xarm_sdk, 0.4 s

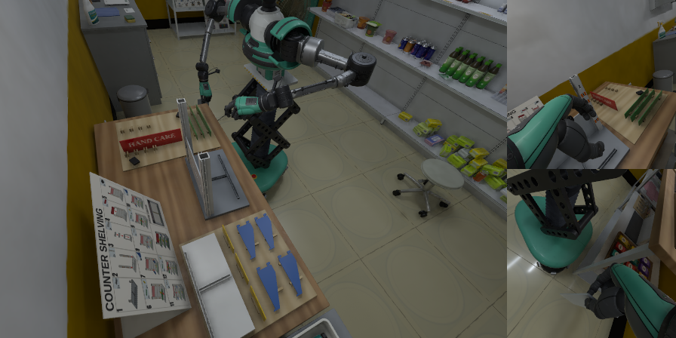R 238 -330 654, 3 -34 -94, 5 94 -34, 0, tips 13 40 124, 17 53 122, 6 40 63, -12 52 120, -27 83 109. L 343 346 1016, 12 -40 -91, -85 43 -30, 48, tips 15 -16 124, 24 -77 126, 6 -80 125, -10 -40 66, -21 -39 59. Base. Camera 699 1036 1582, -37 -55 -75, -88 47 9
right.set_servo_cartesian([238.0, -329.8, 653.7, -160.2, 2.3, 178.0])
right.set_gripper_position(0)
right.move_thumb(13.0, 39.7, 124.1)
right.move_index(17.0, 53.1, 122.4)
right.move_middle(5.7, 40.2, 63.4)
right.move_ring(-12.4, 52.5, 120.3)
right.move_little(-27.4, 83.4, 109.2)
left.set_servo_cartesian([343.0, 345.9, 1015.6, -161.7, -17.0, -122.3])
left.set_gripper_position(426)
left.move_thumb(15.1, -15.7, 124.4)
left.move_index(23.8, -77.5, 125.6)
left.move_middle(5.8, -80.1, 125.4)
left.move_ring(-10.1, -40.1, 66.3)
left.move_little(-21.1, -38.8, 59.5)
base.move(0.0, 0.0, 0.0)

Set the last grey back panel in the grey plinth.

right.set_servo_cartesian([275.8, -346.0, 728.6, -161.3, 2.9, 165.8])
right.move_thumb(16.3, 58.9, 116.3)
right.move_index(19.3, 39.7, 116.2)
right.move_middle(5.7, 39.8, 63.9)
right.move_ring(-12.0, 49.6, 119.0)
right.move_little(-27.2, 83.4, 109.2)
left.set_servo_cartesian([342.9, 345.9, 1015.7, -161.7, -17.0, -122.3])
left.set_gripper_position(247)
left.move_thumb(15.0, -23.4, 124.4)
left.move_index(23.8, -67.5, 125.7)
left.move_middle(5.8, -67.3, 125.4)
left.move_ring(-10.2, -40.3, 66.5)
left.move_little(-21.6, -38.4, 60.2)
base.move(0.0, 0.1, 0.0)
